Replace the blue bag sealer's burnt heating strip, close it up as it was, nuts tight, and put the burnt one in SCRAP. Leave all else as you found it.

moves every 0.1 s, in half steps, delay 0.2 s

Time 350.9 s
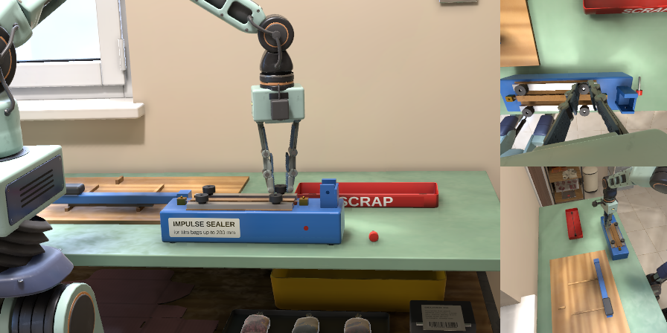C515 R509606632500600501599500485022e432494625

R502504496498528500510
R502502496498466500508
R502502496500414500500
R500500498500392500500e514480483
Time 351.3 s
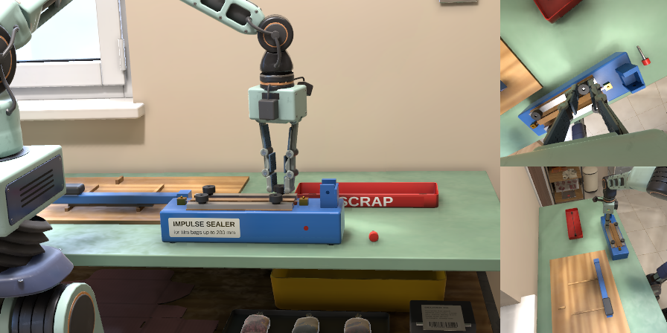C515 R509606632500600500594500466030e431496626

R498500500500388500500
R498500502500388500500
R500500500502388500500
R500500498502386500500
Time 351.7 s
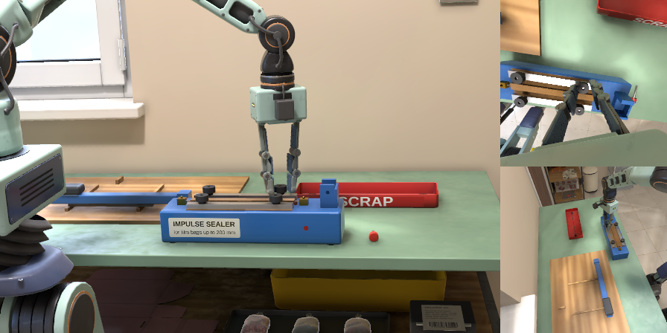C515 R509607632500600500590500544030e435491621

R500500500502388500500
R500498500500390500500
R500500500500388500500e516486476
R500500500502390500500
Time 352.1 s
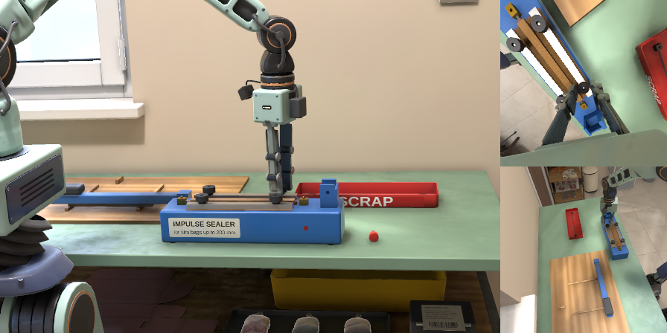C515 R509607632500600500526500596030e439486615

R500500500502388500500
R500498500502388500500
R500500500500388500500
R500500500502388500500
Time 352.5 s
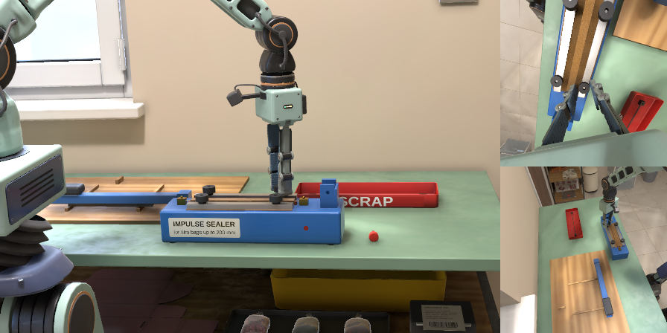C515 R509606632500600500446500584030e443483609

R500500502502388500500
R500500500502388500500
R500500500502388500500e516494474
R500498500502390500500
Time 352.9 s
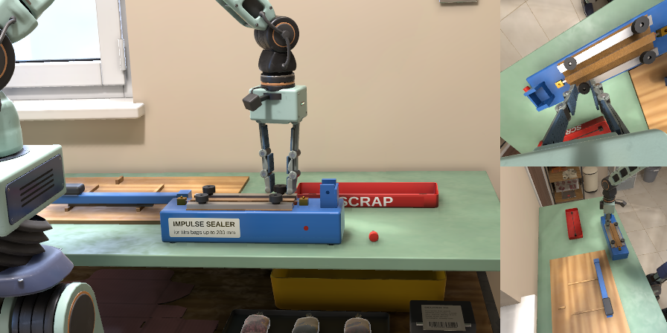C515 R509607632500600500401500516030e448481602

R498498500500388498500
R500500500500388498500
R500500500502388500500
R500500500502388500500
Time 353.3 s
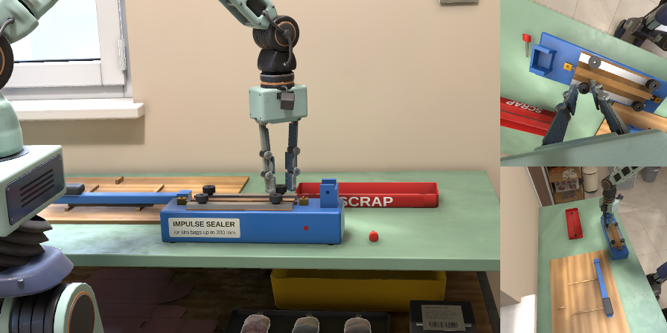C515 R509606632500600500421500438030e452480596

R500500500502388500500
R498500500500388500500
R500500498500396500500
R500500500502430500500
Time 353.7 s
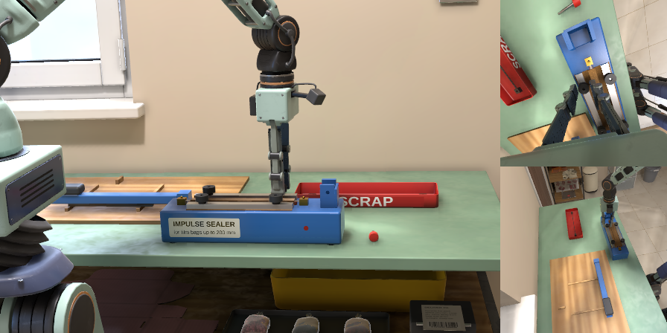C515 R509606632500600500493500400030e457481589

R502500500502468500486
R500500500500488500500
R500502500500494500500
R500502498
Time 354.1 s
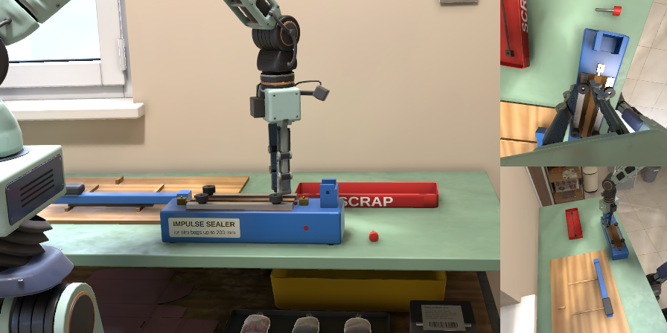C515 R509606632500600500528500404023e459481586

hold
hold
R500502498500500500492
hold
hold
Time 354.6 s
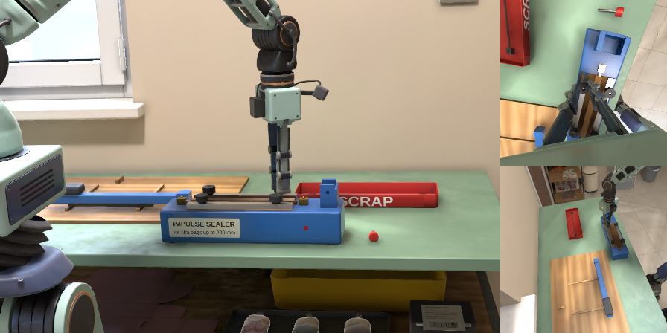C515 R509606632500600500529500404022e459481586

R500502498498546500500
R500502498498594500500
R500502498498612502500
R500502498498610502500
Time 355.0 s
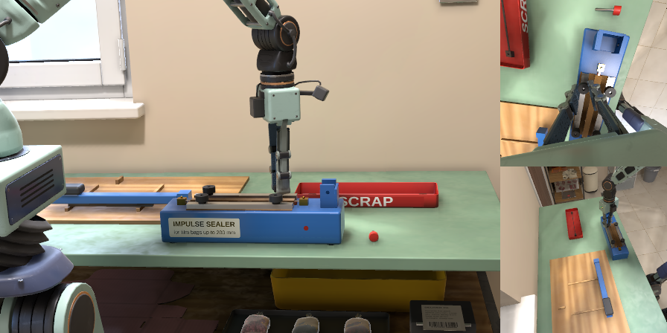C515 R509606632500600500506500400022e457481589

R500502500498614502500e476500541
R500502500496614500500
R500502500496610500500
R500502500496612502500
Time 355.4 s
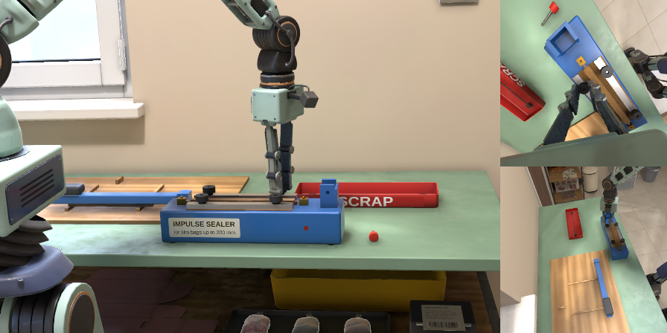C515 R509606632500600501430501429022e452480596

R500502500498612502500
R500502500498612502500
R502502500498614502500
R502502500498614502500
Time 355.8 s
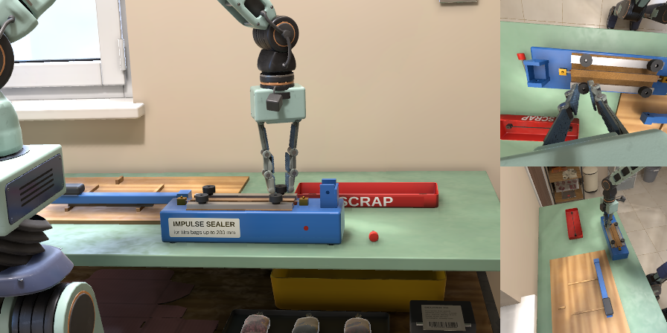C515 R509606632500600501400500504022e448481602

R502504500498610500500
R502504500498610500500
R502504500498612500500
R502504500498612502500e477522536
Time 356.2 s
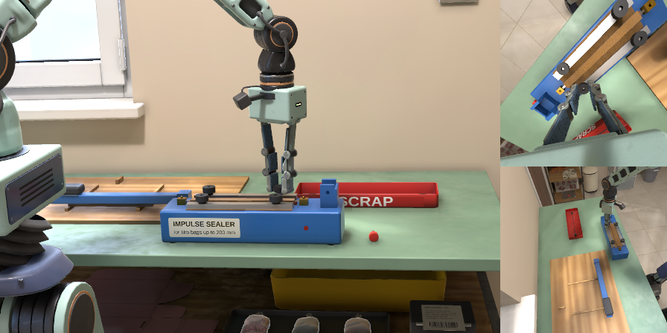C515 R509606632500600501436500577022e443483609

R504504500498614502500
R504504498498614500500
R504504498496610500500
R504504498496612500500
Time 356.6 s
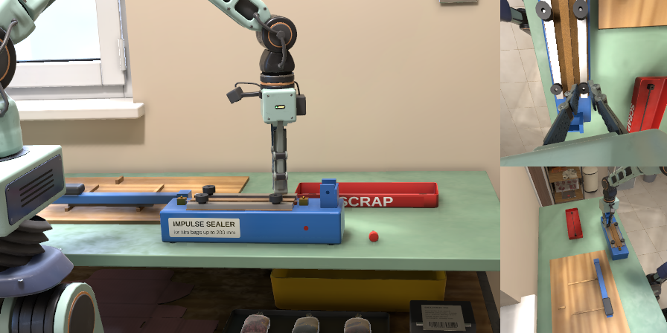C515 R509606632499600501515499599022e439487615

R504504498496612500500
R504504498496612500500
R504504498496612500500
R504504498496612500500
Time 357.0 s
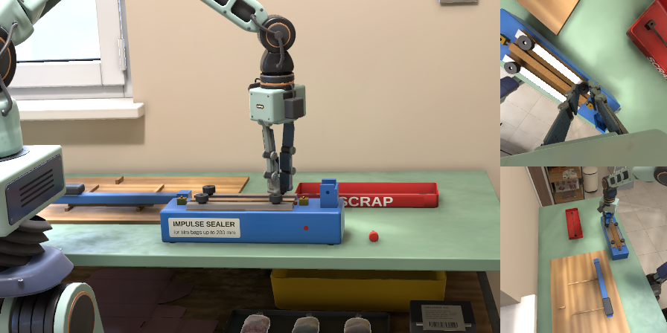C515 R509606632500600501583500555022e435491621

R504504496498612500500e483530528
R502504496498606500500
R502504496498570500500
R502504496498528500510
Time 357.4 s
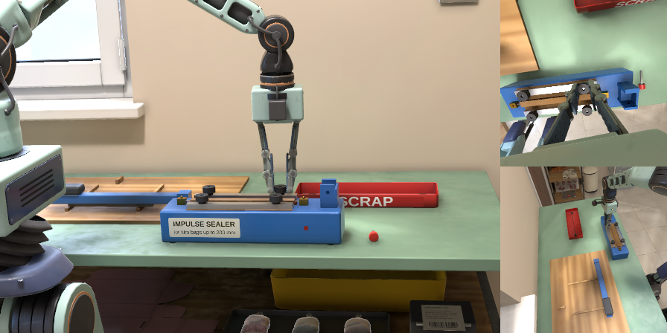C515 R509606632500600501597500476022e431496626

R502504498498466500508
R502504498498414500500
R500500500500390500500
R500498500502388500500
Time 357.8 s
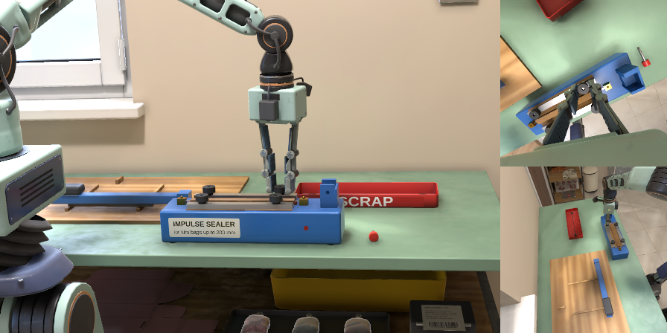C515 R509607632500600500597500474030e432495625

R498500500500388500500e516480478
R500500500500390500500
R500500500502388500500
R500498500502388500500
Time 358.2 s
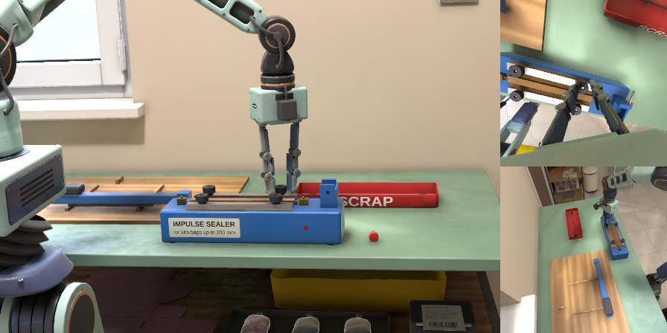C515 R509607632500600500584500554030e436490620

R500498500502388500500
R498500500500388500500e516486476
R500500500500388500500
R500500500500388500500
